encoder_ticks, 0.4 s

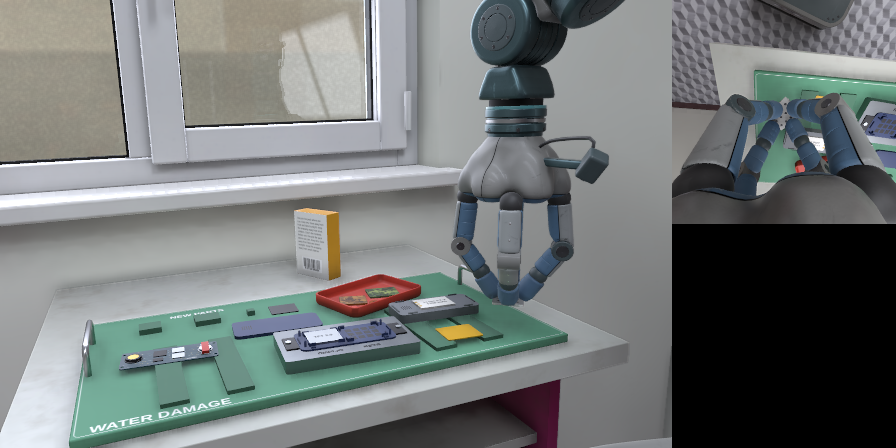R joints 46 -77 3 124 -1 53 -34, 432 39 59, 0 1 -100, 41 91 1, 12, tips 0 -15 158, 18 0 158, 0 16 158, -21 0 158. Torso joints 403. Camera -116 274 246, 98 -9 -20, -10 -99 -3
2566,1174,2083,3458,2040,2650,1663,12,0,-15,158,18,0,158,0,16,158,-21,0,158,403

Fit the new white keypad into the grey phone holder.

2458,1162,2091,3433,2040,2668,2053,9,0,-14,157,15,0,157,0,14,157,-19,0,157,403
